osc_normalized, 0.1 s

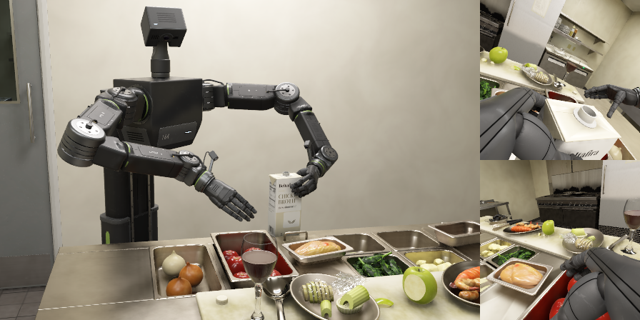R 484 -153 145, 36 62 -69, 88 -48 3, 81, tips 13 -11 103, 18 89 104, 3 90 105, -10 90 102, -24 88 86. L 507 84 162, -60 -71 -37, -77 64 0, 55, tips 14 -8 105, 18 -76 107, 4 -74 106, -10 -74 103, -22 -74 92. Camera 1177 -1268 572, -52 82 -22, 84 54 2

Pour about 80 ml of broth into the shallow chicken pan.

[-0.051, 0.126, 0.017, 0.078, -0.043, -0.011, -1.00, 0.000, 0.000, 0.000, 0.000, 0.000, 0.000, 0.000, 0.000, 0.000, 0.000, 0.000, 0.000, 0.000, 0.000, 0.000, 0.000, 0.000, 0.000, 0.000, 0.000, 0.000, 0.02, 0.000, 0.000, 0.000, 0.000, 0.000, 0.000, 0.000, 0.000, 0.000, 0.000, 0.000, 0.000, 0.000, 0.000, 0.000]
